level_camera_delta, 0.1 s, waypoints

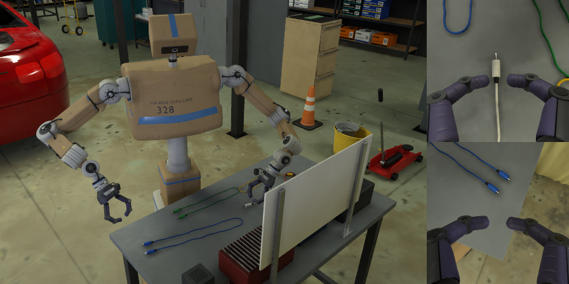R -352 953 1134, 53 79 -31, -51 0 -86, 22, tips 0 -19 130, 0 19 131. L 163 1026 1345, -56 79 -25, -41 0 91, 22, tips 0 20 130, 0 -19 131. Base. Camera 1054, 0 48 88, 100 1 0

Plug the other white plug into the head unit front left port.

R500500500t500500500i500500499 L489514493500499500501t500500500i500499500 B500500500
